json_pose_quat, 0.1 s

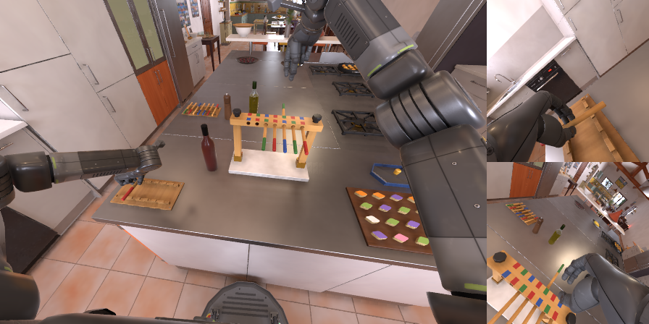R 656 -109 434, 0 0 -100, 100 5 0, 20, tips 15 29 124, 24 64 125, 7 65 126, -10 40 66, -21 39 60. L 462 474 72, 2 19 -98, -11 -98 -19, 7, tips 15 -35 124, 23 -57 125, 7 -58 125, -9 -41 57, -21 -41 52. Base. Head 4 45. Camera 75 7 606, 70 4 -71, 6 -100 0
{"right": {"position": [0.656, -0.109, 0.434], "rotation": [0.001, -0.688, -0.726, 0.002], "gripper": 0.020, "thumb": [0.015, 0.029, 0.124], "index": [0.024, 0.064, 0.125], "middle": [0.007, 0.065, 0.126], "ring": [-0.010, 0.040, 0.066], "little": [-0.021, 0.039, 0.060]}, "left": {"position": [0.462, 0.474, 0.072], "rotation": [0.096, -0.994, 0.057, -0.006], "gripper": 0.007, "thumb": [0.015, -0.035, 0.124], "index": [0.023, -0.057, 0.125], "middle": [0.007, -0.058, 0.125], "ring": [-0.009, -0.041, 0.057], "little": [-0.021, -0.041, 0.052]}, "base": [0.000, 0.000, 0.000], "head": [0.063, 0.786]}

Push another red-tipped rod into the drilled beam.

{"right": {"thumb": [0.015, 0.029, 0.125], "index": [0.024, 0.065, 0.125], "middle": [0.007, 0.065, 0.125], "little": [-0.021, 0.039, 0.059]}, "left": {"position": [0.465, 0.449, 0.129], "rotation": [0.094, -0.986, 0.139, -0.013], "gripper": 0.000, "thumb": [0.017, -0.049, 0.120], "index": [0.022, -0.051, 0.123], "middle": [0.006, -0.052, 0.123], "ring": [-0.010, -0.042, 0.056], "little": [-0.021, -0.042, 0.051]}, "head": [0.060, 0.786]}
